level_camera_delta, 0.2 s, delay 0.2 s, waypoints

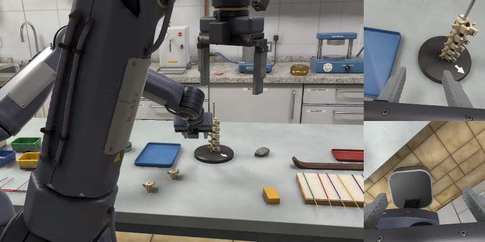R 87 142 640, 0 100 0, 74 0 -68, 110. L 34 392 1029, 9 68 73, 99 -1 -11, 53. Camera 506, -1 32 95, 100 3 0

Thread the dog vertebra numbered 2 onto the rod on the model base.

R500500500500500500500 L484516476500465501500
